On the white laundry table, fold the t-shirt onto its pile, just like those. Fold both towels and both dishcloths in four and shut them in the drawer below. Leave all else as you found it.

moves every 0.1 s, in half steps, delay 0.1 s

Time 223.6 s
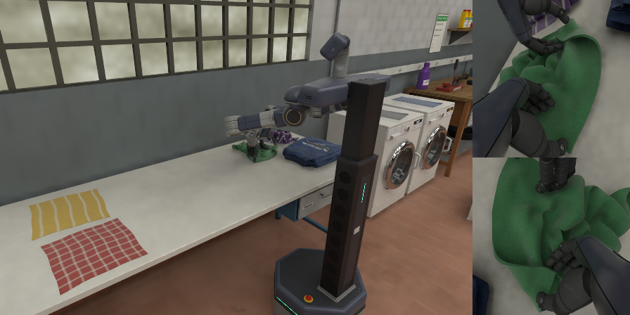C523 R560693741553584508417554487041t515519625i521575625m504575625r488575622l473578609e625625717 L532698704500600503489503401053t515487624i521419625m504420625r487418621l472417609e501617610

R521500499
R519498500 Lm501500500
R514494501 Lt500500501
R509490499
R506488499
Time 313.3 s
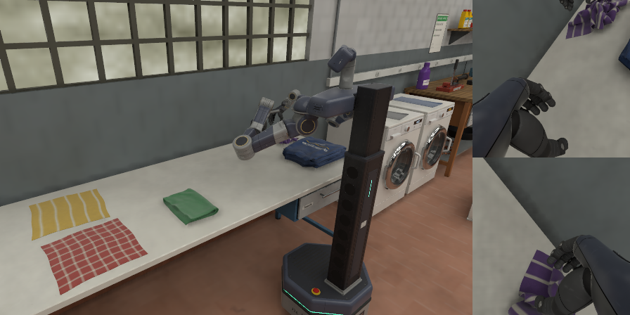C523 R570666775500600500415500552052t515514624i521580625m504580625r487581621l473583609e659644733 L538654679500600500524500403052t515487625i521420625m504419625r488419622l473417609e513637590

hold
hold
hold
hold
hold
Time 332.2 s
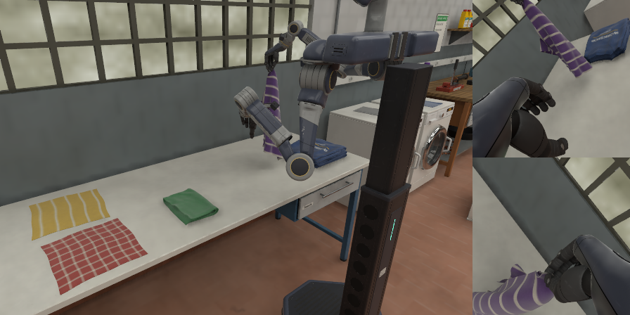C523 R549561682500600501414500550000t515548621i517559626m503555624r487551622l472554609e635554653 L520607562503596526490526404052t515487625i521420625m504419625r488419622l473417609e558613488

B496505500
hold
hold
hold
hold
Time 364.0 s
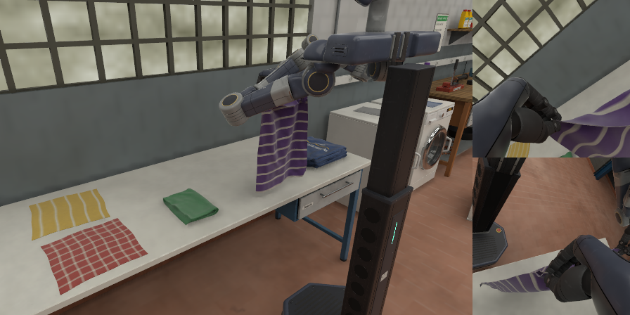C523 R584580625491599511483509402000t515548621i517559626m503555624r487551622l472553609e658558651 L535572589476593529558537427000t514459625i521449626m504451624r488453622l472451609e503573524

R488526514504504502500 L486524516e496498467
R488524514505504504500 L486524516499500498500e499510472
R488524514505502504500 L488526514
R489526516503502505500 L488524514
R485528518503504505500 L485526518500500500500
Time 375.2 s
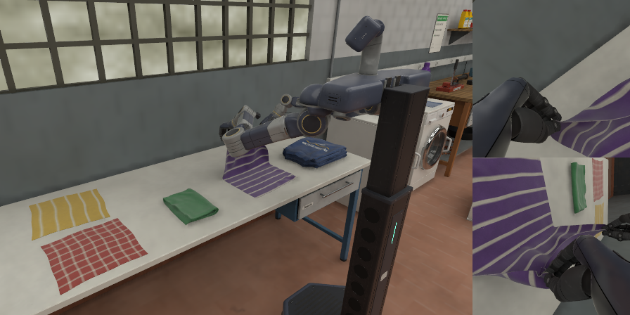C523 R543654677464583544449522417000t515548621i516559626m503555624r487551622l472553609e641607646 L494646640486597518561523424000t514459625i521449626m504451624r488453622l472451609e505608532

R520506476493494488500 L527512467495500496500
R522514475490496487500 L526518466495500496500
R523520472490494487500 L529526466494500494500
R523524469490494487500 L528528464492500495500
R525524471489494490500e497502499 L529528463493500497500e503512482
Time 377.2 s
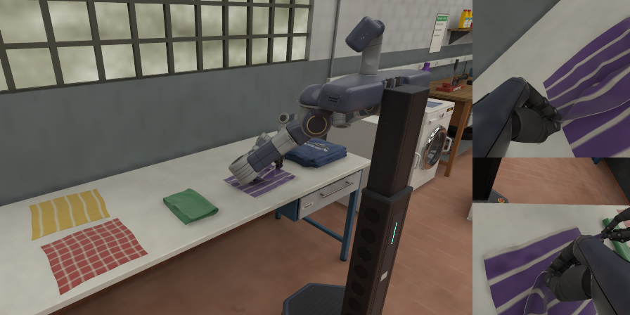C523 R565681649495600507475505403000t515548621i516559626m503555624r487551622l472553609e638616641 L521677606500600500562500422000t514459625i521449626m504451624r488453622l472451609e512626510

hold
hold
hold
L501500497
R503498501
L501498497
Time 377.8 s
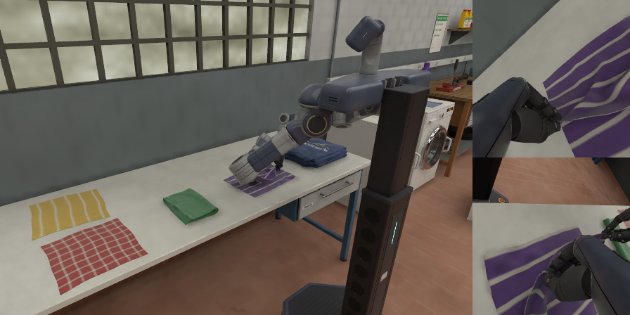C523 R565682649495600507475505403000t515548621i516559626m503555624r487551622l472553609e638616641 L521678606500600500562500422000t514459625i521449626m504451624r488453622l472451609e512625509

R502498499
hold
hold
R509506495500498500500 L505508490506500506500
R516512492500496500500 L510518482514500512500
R521516492500494500500 L514522480517500513500
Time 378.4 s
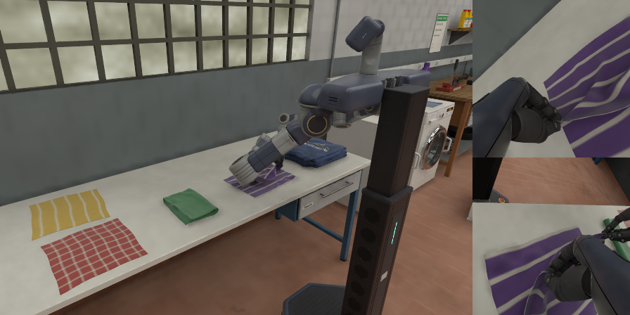C523 R565682649495600507476505403000t515548621i516559626m503555624r487551622l472553609e639616641 L521678605498600502562502422000t514459625i521449626m504451624r488453622l472451609e513626508

R521516492 L514520480517500513500
R519516493500496500500 L513520483517500513500
R519514493502496499500 L513522483516500514500e525518468
R519516493502496499500 L512522481516498514500e523516469
R519516493500494500500 L512522481517498513500e528516469
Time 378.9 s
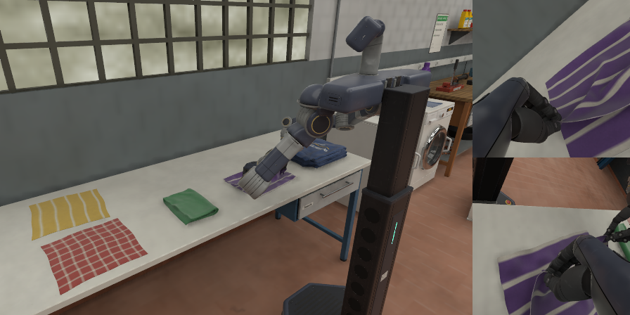C523 R570687647495600507480506402000t515548621i516559626m503555624r487551622l472553609e642619640 L524684601486597518561523424000t514459625i521449626m504451624r488453622l472451609e521633497

R519514493 L512522481517500513500e528514469
R521516492500496500500 L512522481516500514500e526510473
R521516492500496500500 L514522480516500514500e524510478
R517514494500496500500 L513520483514500512500e519508481
R511508495 L508512490509500506500e511504491
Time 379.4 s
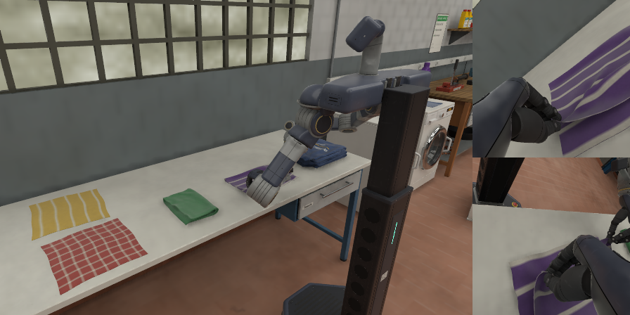C523 R576691646494600507484506401000t515548621i516559626m503555624r487551621l472553609e646621639 L526690596473591533557542429000t514459625i521449626m504451624r488453622l472451609e528636488

L502502496504500502500
L501500497
hold
hold
hold
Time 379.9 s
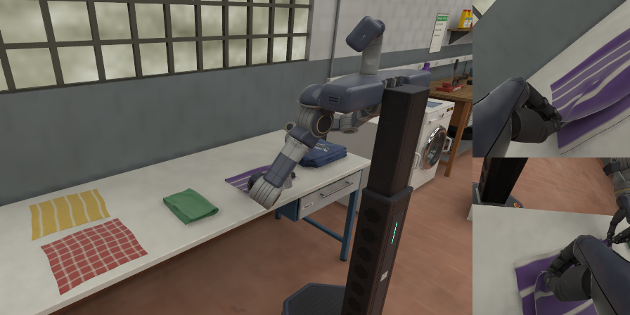C523 R577693645494600507485506401000t515548621i516559626m503555624r487551621l472553609e647622639 L527692595471588537555547431000t514459625i521449626m504451624r488453622l472451609e530637487

R506502499499498498500 L502502496502500503500
R511508498 L505506492505500504500
R512508497499498498500 L505510490505500504500
R515508498499498498500 L505510490506500506500
R515508498499496498500 L505508490508500505500
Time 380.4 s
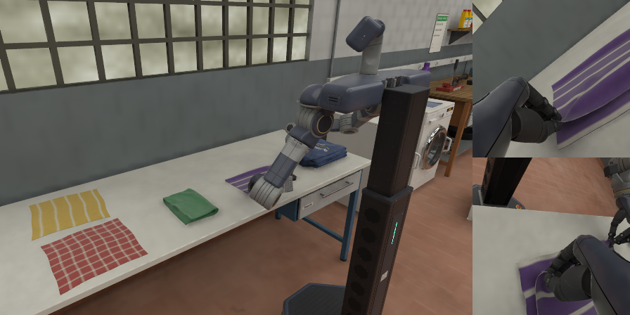C523 R579694645495600506487505401000t515548621i516559626m503555624r487551621l472553609e647622638 L528694594468586539554551433000t514459625i521449626m504451624r488453622l472451609e530637487

R515508498 L507508489508500505500
R513508499499498498500 L507512489505500504500e467486527
R513508499 L505510492505500504500e437472555
R509504499499498498500 L501502497503500505500e454480544
hold
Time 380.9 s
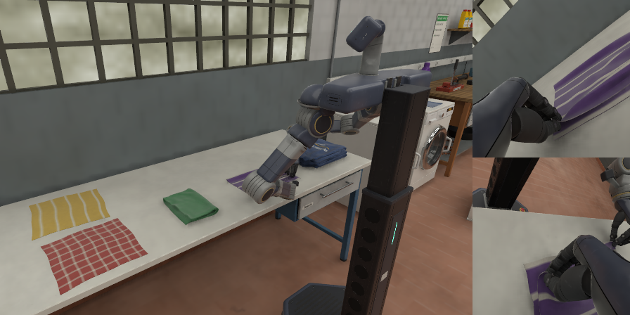C523 R582697645496600504489504401000t515548621i516559626m503555624r487551621l472553609e648623638 L529696592465582545551557436000t514459625i521449626m504451624r488453622l472451609e524634492

hold
hold
R506500499e502494503 L501498497500500500500
R511500498
L499500498
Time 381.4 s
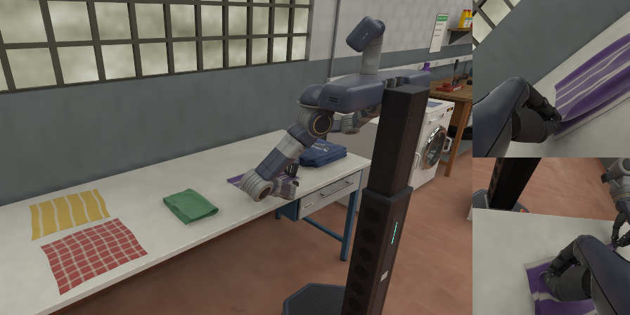C523 R583697644497600504490504401000t516548621i516559626m503555624r487551621l472553609e648623638 L529696592464582545551557436000t514459625i521449626m504451624r488453622l472451609e522633494

hold
hold
R506498499500502500500 L500498496492500495500
L500498496486500488500
R507500500 L500496496482498485500
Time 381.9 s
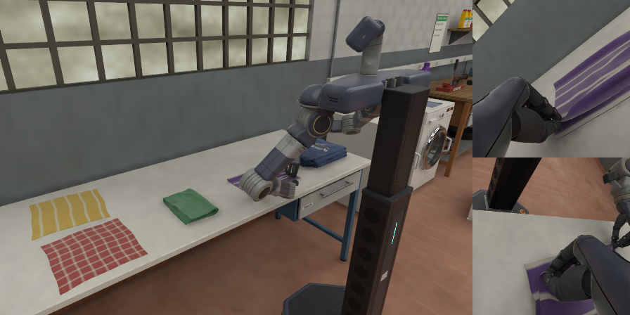C523 R584697644496600504489503401000t516548621i516559626m503556624r487551621l472553609e650623638 L529696592467585542553553434000t514459625i521449626m504451624r488453622l472451609e521633494

R507500500502502499500 L501496495480498486500
R508498498 L501496495482500485500
R508498498 L501498495483500487500
Rt502516491i504482493m502494497r500502500l500502500 L501496495489500493500t504473487i498516493m500504498r500498500l500498500
Rt500499499i504491497m501500499r500506500l500506500 L501496495t502488495i499504498m500499500r500495500l499495500
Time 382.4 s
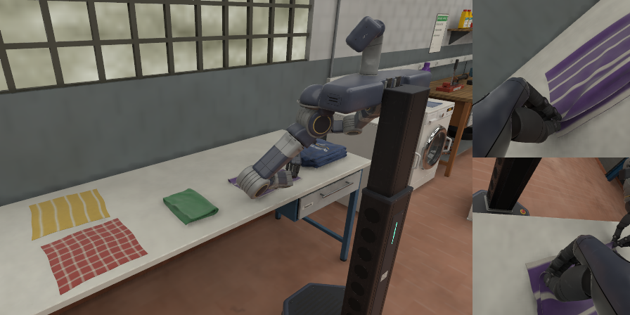C523 R585697644497600504489504401000t516548621i517559626m503556625r487551621l472553609e651624638 L530696591478594527559535427000t514459625i521449626m504451624r488453622l472451609e519630494

Rt499488502i503499499m501503500r500508500l500507500 L500496493497500499500t501505499i499493499m500490501r500491500l500490500
Rt498486503i501502499m500503500r500508500l500507500 L502496492t501502500i499498499m500495501r500494500l500495500
Rt498486503i500506500m500504501r500507500l500507500 L504496495499500498500t501511500i499490499m500488500r500490500l500493500
Rt499491501m500504500r500505500l500506500 L507496496t500507501i500495500m500495501r500494500l500495500
Rt500495500i500505500m500504500r500505500l500505500 L504496495499500498500t500509500i500492500m500492500r500491500l500493500
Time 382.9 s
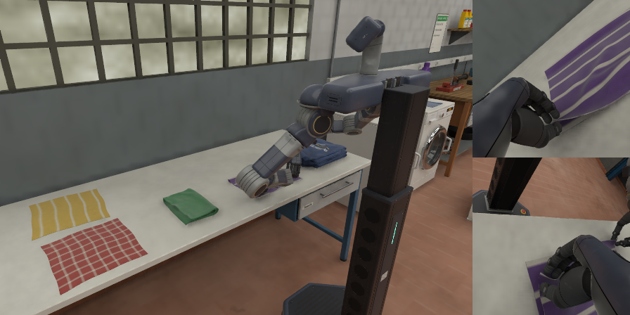C523 R585697644497600504488504401015t515531625i521561625m504562625r487562621l472563609e652624638 L530695589479595525559533427010t515465624i521440625m504440625r488441622l472441609e518629493

Ri500503500m500503500l500504500 L504496495t500504500i500497500m500497500r500496500l500494500
Rt501497500i500504500m500504500r500504500l501504500 L504496495499500498500t500506500i500495500m500495500r500494500l500492500
R502498499t500497500i500504500m500504500r500504500l501504500 L503496493497502499500t500503500m500497500r500497500l500495500
R502490499500502500500 L502488492493504497500t500504500i500497500m500497500r500496500l500496500
R503480498500504500500t500498500i500502500m500502500r500502500l500502500 L503478489491506494500t500503500i500497500m500497500r500497500l500497500
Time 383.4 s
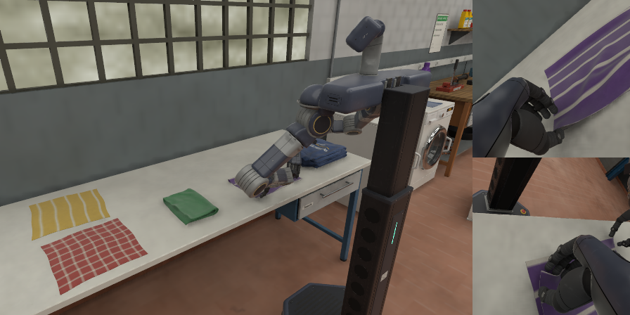C523 R585696644497600504488504401026t515526624i521568625m504568625r487568621l473570609e652624638 L531694588481595523559530425024t515473624i521433625m504433625r488433622l472431609e518628492

R503474498500504500500 L502474487491508494500
R503474498500504500500t500498500i500501500m500501500r500502500l500502500 L502474487491508494500t500502500i500498500m500498500r500498500l500498500
R504476500500504500500m500501500 L502474487490508492500
R504474500500506500500t500497500i500503500m500502500r500503500l500502500 L501470490490508492500t500503500i500498500m500498500r500498500l501498500
R503462501498516501500m500502500r500502500 L492460495490514495500t500502500m500498500r500498500
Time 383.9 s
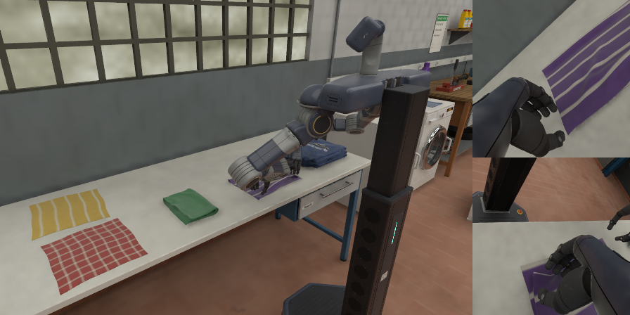C523 R586690644497600504484504401030t515524624i521569625m504570625r487571621l473573609e655623639 L531687585489598516555519419031t515476624i521430625m504430625r488430622l472428609e512620491

R504450502498526501500t500497500i500503500m500503500r500503500l500503500e533492504 L484450500491520496500t500503500i500497500m500497500r500497500l500497500e455422511
R504444502499530503500e537490503 L479444504492522495500e454408514
R504442502499530503500t500497500i500503500m500503500r500503500l500503500 L480442505492522495500t500503500i500497500m500497500r500497500l500497500e461400517
R505442504498530501500 L480442505491522496500
R505444504498532501500t500496500i500503500m500503500r500503500l500503500 L479442504492522498500t500504500i500497500m500497500r500497500l500497500
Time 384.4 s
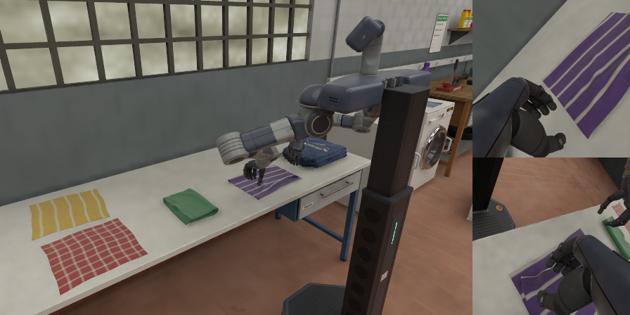C523 R586676645497600504460503408038t515520624i521574625m504574625r487575621l473576609e664621639 L527673585495600509539510409039t515480624i521426625m504426625r488426622l472424609e501599493

R504444502498532501500 L479442504492522495500t500503500
R505446501498528501500 L482446504492522495500
R504468500500516500500 L489466502
R502490499 L497488499
R500500500500500500500 L499500498500500500500
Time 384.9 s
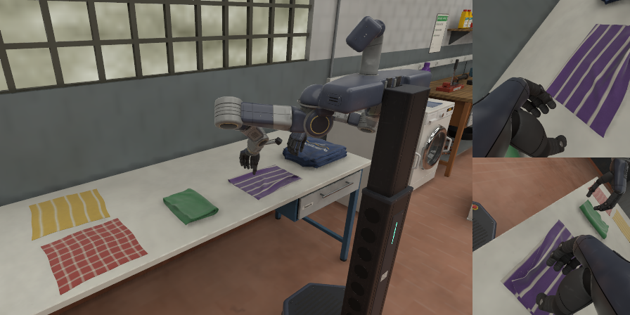C523 R587664646497600504440502420044t514517624i521576625m504576625r487577621l473579609e671620638 L522661586499600503524503403044t515483624i521424625m504424625r488423622l472422609e498570499

L499500498
R501500497500502500500t501500500 Le500494507
R500504496501514502500
R500510496499528503500t500501500r500499500e521512485
R499512494498534501500
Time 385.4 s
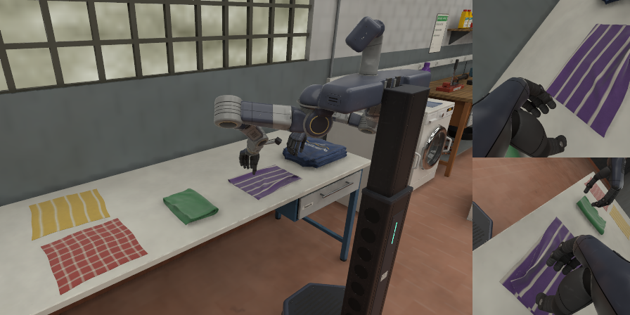C523 R586665646497600504434501425044t515517624i521576625m504576625r487577621l473579609e672621637 L522661586499600503524503403044t515483624i521424625m504424625r488423622l472422609e498569499

R499510494498534501500t500501500l500499500
R497512495499534503500t500505500i500498500m500499500
R497512495501534502500t500501500i500499500r500499500
R499512494498532501500t500503500i500498500
R499512494498532501500t500499500i500501500l500499500
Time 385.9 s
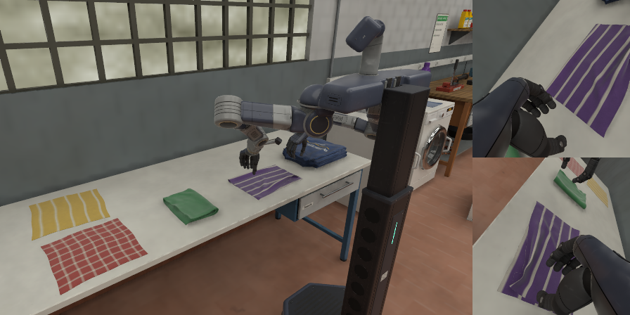C523 R585668645497600504413500450040t515520624i521575625m504575625r487576621l473578609e678627630 L522661586499600503524503403044t515483624i521424625m504424625r488423622l472422609e498569499

R497512495501534502500t500499500i500499500m500499500
R497512495501534502500t500499500i500501500m501500500r500499500e514518473
R499512494499534503500i500499500m500499500e512518474
R497512495499534503500i500501500l500499500
R497512495498534501500t500505500i500498500m500499500
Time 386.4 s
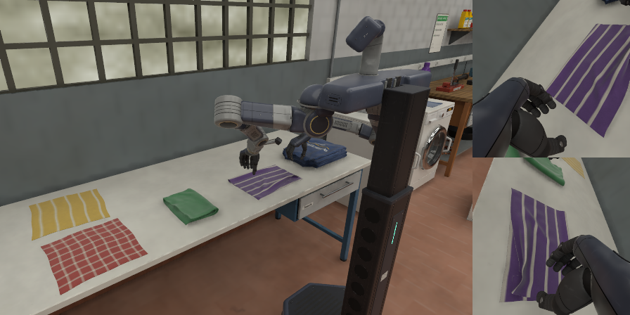C523 R584672643497600504402498481040t515520624i521575625m504574625r487575621l473577609e682632622 L522661586499600503524503403044t515483624i521424625m504424625r488423622l472422609e498569499

R499512494498532501500t500501500i500499500r500499500
R498510492501532502500t500503500i500498500m500499500
R497512495501534502500t500499500i500501500m499500500
R497512495498534501500t500499500i500499500m500499500
R496512493498532501500t500499500i500501500m501500500l500499500
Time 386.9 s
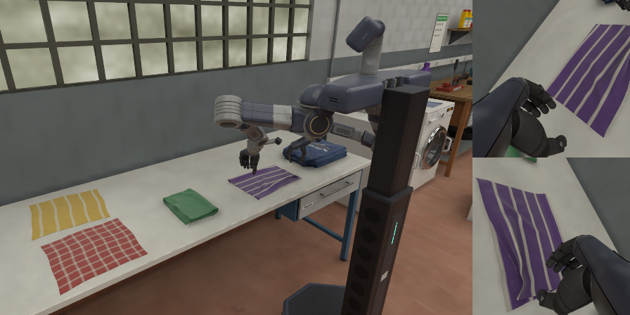C523 R583676642497600504401496513037t515522624i521574625m504573625r487574621l473576609e682640612 L522661586499600503524503403044t515483624i521424625m504424625r488423622l472422609e498569499

R497512495500534500500t500499500i500499500m500499500
R499512494501534502500i500501500m500501500r500499500l500499500
R499512494499534503500t500504500i500498500m500499500
R497510495498532501500t500501500m500499500l500499500
R497512495500532500500t500503500
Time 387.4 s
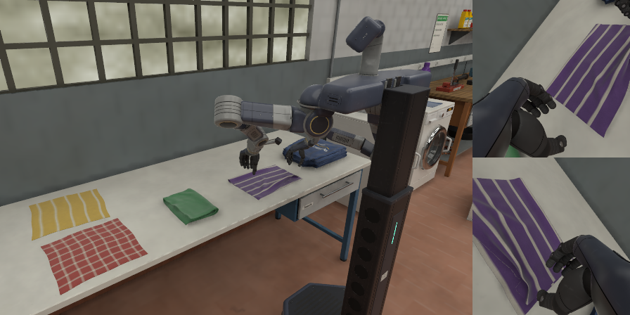C523 R582679641497600504410495544035t515523624i521573625m504573625r487573621l473575609e677647599 L522661586499600503524503403044t515483624i521424625m504424625r488423622l472422609e498569500

R499514494500534500500t500499500m500499500r500499500
R499512494498534501500
R499512494499534503500t500499500i500501500l500499500
R499512494501534502500i500499500
R498512497500530500500
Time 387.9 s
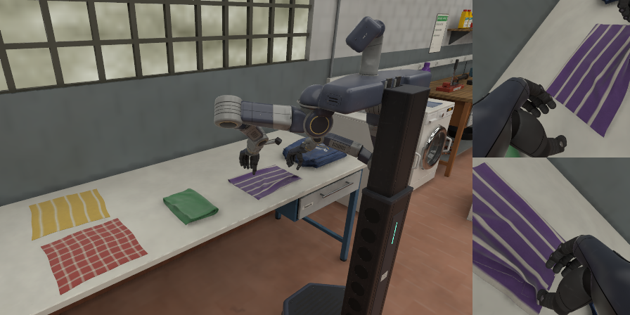C523 R581683640496600504429495571034t515522624i521572625m504572625r487572621l473574609e670652587 L522661586499600503524503403044t515483624i521424625m504424625r488423622l472422609e498569500

R500518496500518500500i500499500
R502526496
R504530500
R503528501
R503528501
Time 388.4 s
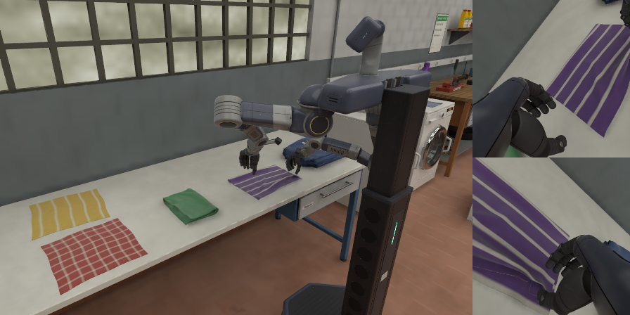C523 R580689640497600504438495578034t515522624i521571625m504572625r487572621l473574609e669653585 L522661586499600503524503403044t515483624i521424625m504424625r488423622l472422609e498569500

R501528497
R501528497
R503526498
R504514500
R503504501
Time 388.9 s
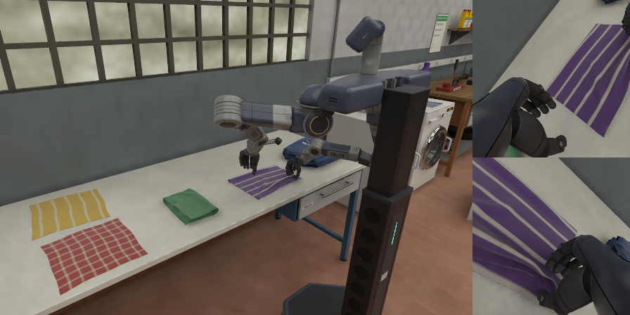C523 R580697639497600504438495578034t515522624i521571625m504572625r487572621l473574609e671652587 L522661586499600503524503403044t515483624i521424625m504424625r488423622l472422609e498569500

hold
Rt500502500i500498500m500497500r500497500l500498500
Rt500506499m500499500
Rt500502500m500498500r500498500l500498500
Rt501506499i500497500
Rt500501500m500497500r500498500l500497500
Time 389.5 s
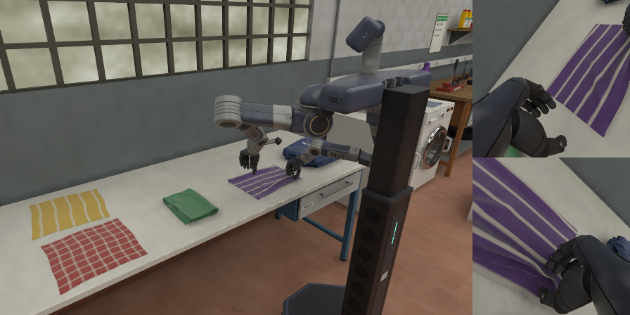C523 R580697640497600504438495578028t515526624i521569625m504570625r487569621l472572609e671652587 L522661586499600503524503403044t515483624i521424625m504424625r488423622l472422609e498569500

Rt500504500m500499500
Rt501511497i500494498m500496499
Rt500501500i500499500m500499500
Rt500505499i500496500m500497500r500497500l500497500
Rt499495501i500503501m500501500
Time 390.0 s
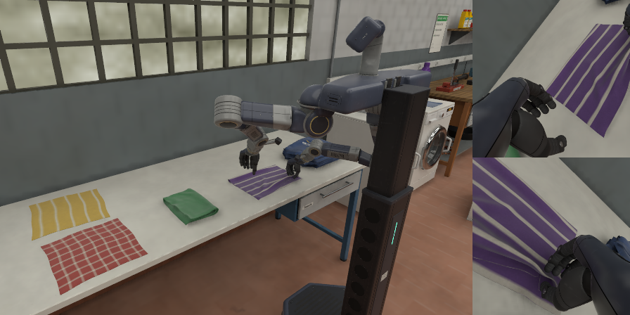C523 R580697640497600504438495578015t516534622i521564624m504566625r487567621l472569609e671652587 L522661586499600503524503403044t515483624i521424625m504424625r488423622l472422609e498569500

Rt500506499i500498500m500498500l500498500
Rt500496502i500501501
Rt500502500i500497500m500499500
Rt500495501i500501500m500499500
Rt500499501i500498500m500497501r500498500l500498500
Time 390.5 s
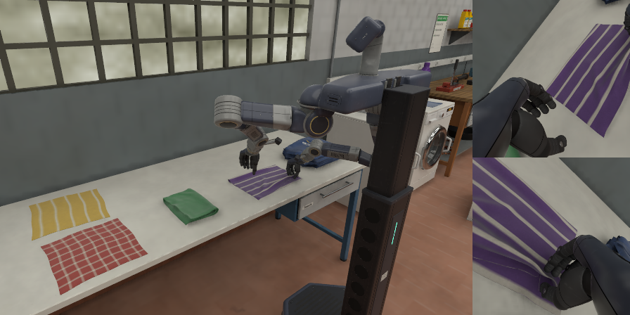C523 R580697640497600504438495578015t515533624i521563625m504564625r487565621l472567609e671652587 L522661586499600503524503403044t515483624i521424625m504424625r488423622l472422609e498569500

Rt500502500i500498500m499500500r500494500l500494500
Rt500501500i500498500m500498500r500498500l500498500
hold
Rt500501500i500498500m500496500r500499500l500499500
Rt500505499m500499500r500496500l500496500
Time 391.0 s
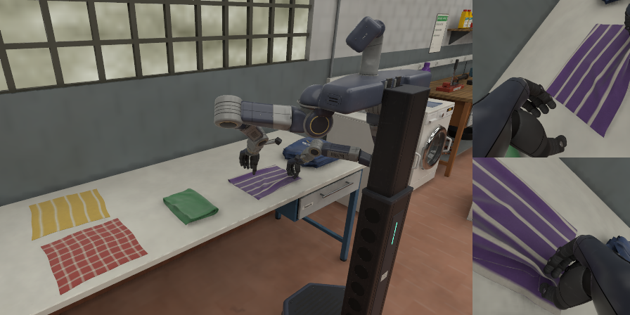C523 R580697640497600504438495578014t515533624i521561625m504562625r487562621l472564609e671652587 L522661586499600503524503403044t515483624i521424625m504424625r488423622l472422609e498569500

Rt500502500m500498500r500498500l500498500
Rt500505498i500497499m500498499r500495500l500495500
Rt500500501i500497500m500497500r500499500l500499500
Rt500502500i500498500m500499500r500497500l500497500
R503500498t501512496i500494498m500497499r500498500
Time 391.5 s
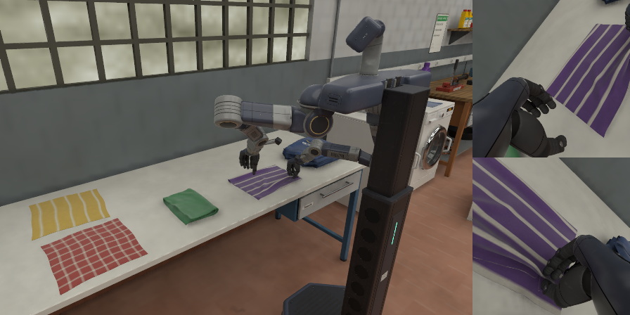C523 R580697640497600504438495578006t515537624i521557625m504558625r487557621l472559609e671652587 L522661586499600503524503403044t515483624i521424625m504424625r488423622l472422609e498569500

Rt503524490i499487495m500493497r500496500l500496500
Rt502519492i499490496m500494498
R502498499t502519491i499489495
Rt503525487i499484493m501494497r500499500
Rt504526486r500499500
Ri500483493l500499500
Rm500493497
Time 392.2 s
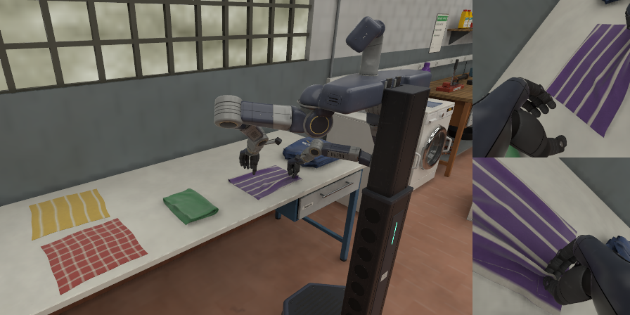C523 R580697639497600504438495578000t515544622i519556625m504555624r487552621l472554609e672652587 L522661586499600503524503403044t515483624i521424625m504424625r488423622l472422609e498569500

hold
Rt504526486i501482493r500499500
hold
Rl501499500
Rt503525486i496482492m501493497r500499500
Rl500499500
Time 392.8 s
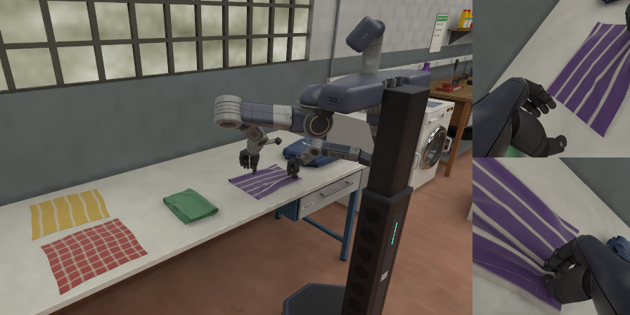C523 R580697639497600504438495578000t517545621i524556625m504553623r487551621l472553609e672652587 L522661586499600503524503403044t515483624i521424625m504424625r488423622l472422609e498569500

Ri498481492
hold
hold
R503502498t501525486r500499500l500499500
hold
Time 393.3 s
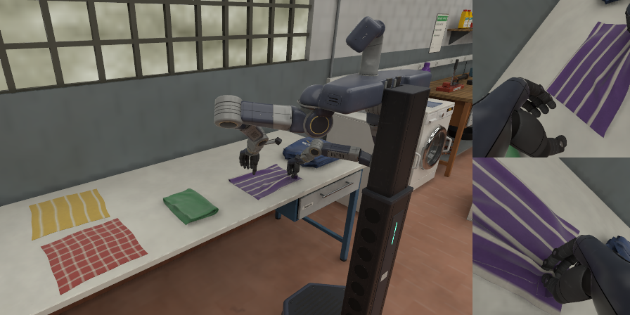C523 R580697639497600504438495578000t519546621i527555625m504552623r487550621l472552609e672652587 L522661586499600503524503403044t515483624i521424625m504424625r488423622l472422609e498569500

hold
R503500501
hold
R502496499
R503490498
R504484500
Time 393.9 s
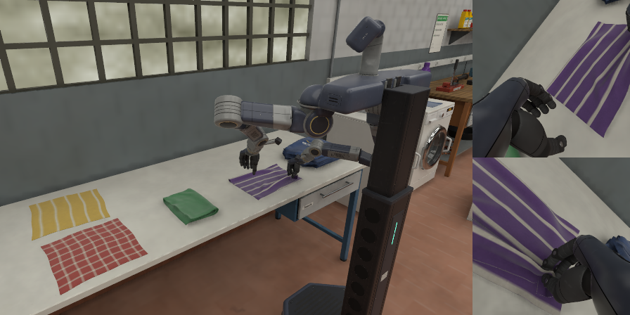C523 R581697640497600504438495578000t519546621i527555625m504552623r487549621l472552609e672652587 L522661586499600503524503403044t515483624i521424625m504424625r488423622l472422609e498569500

R505480501
R504480500
R504482500
R504482500
R504480500
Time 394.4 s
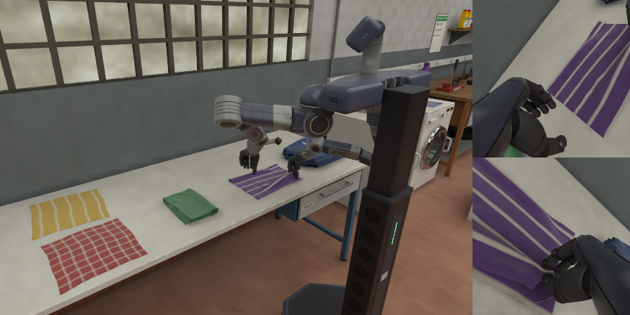C523 R581692640497600504438495578000t519546621i528555625m504552623r487549621l472552609e672652587 L522661586499600503524503403044t515483624i521424625m504424625r488423622l472422609e498569500

R504480500
R504482500e492502491
R504486500
hold
hold
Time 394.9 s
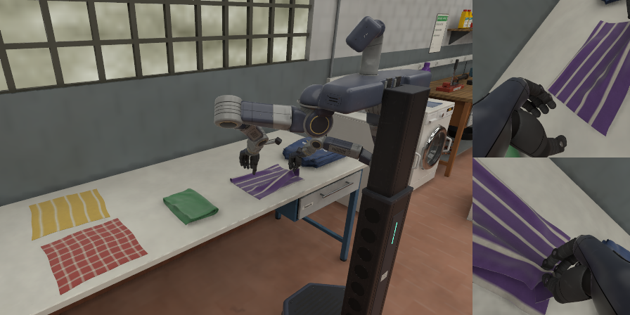C523 R582687640497600504438495578000t519546621i528555625m504552623r487549621l472552609e671652586 L522661586499600503524503403044t515483624i521424625m504424625r488423622l472422609e498569500

hold
R503502501492490495500
R505504501484478493500
R504506500481474493500
R505508501483474492500
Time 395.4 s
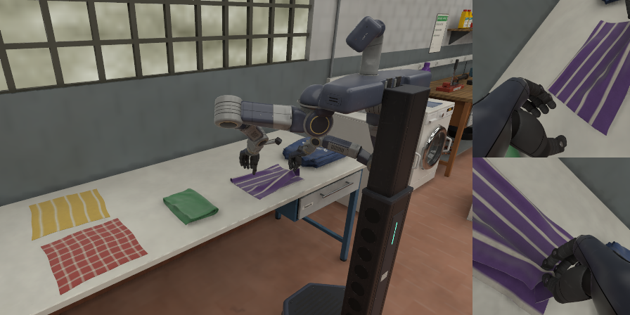C523 R582688640500600498432501573000t519546621i528555625m504552623r487549621l472551609e668653586 L522661586499600503524503403044t515483624i521424625m504424625r488423622l472422609e498569500

R503506501484474493500m500494498
R504504502484474493500
R504504502482474494500
R504504502482474494500t501525487
R503506501483474492500
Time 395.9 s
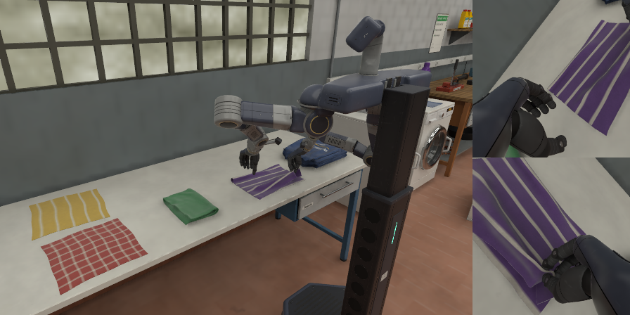C523 R583690640510598483416517552000t518547621i528555625m504551624r487549621l472551609e669649601 L522661586499600503524503403044t515483624i521424625m504424625r488423622l472422609e498569499

R503506501483474492500m501494497r500499500l500499500
R503506501484476493500t501525486i492481492
R504506502484478493500
R501506502491486496500
R499506503497494499500
